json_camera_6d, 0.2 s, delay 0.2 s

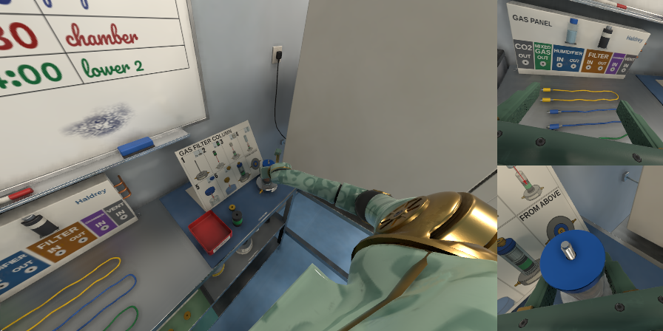R 94 22 821, -14 -4 99, 99 -11 13, 57. L -514 396 223, -47 -29 83, 87 -32 38, 110. Base. Head -37 40. Camera 658, 0 -77 -64
{"right": {"position": [0.094, 0.022, 0.821], "rotation": [-0.101, -0.993, -0.055, 0.986, -0.108, 0.131], "gripper": 0.057}, "left": {"position": [-0.514, 0.396, 0.223], "rotation": [-0.157, -0.903, -0.401, 0.866, -0.321, 0.383], "gripper": 0.110}, "base": [0.000, 0.000, 0.000], "head": [-0.646, 0.697]}

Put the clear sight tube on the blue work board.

{"right": {"position": [0.093, 0.004, 0.806], "rotation": [-0.102, -0.993, -0.054, 0.986, -0.108, 0.131], "gripper": 0.052}, "left": {"position": [-0.514, 0.396, 0.223], "rotation": [-0.157, -0.903, -0.401, 0.866, -0.321, 0.384], "gripper": 0.110}, "base": [0.000, 0.000, 0.000], "head": [-0.646, 0.697]}
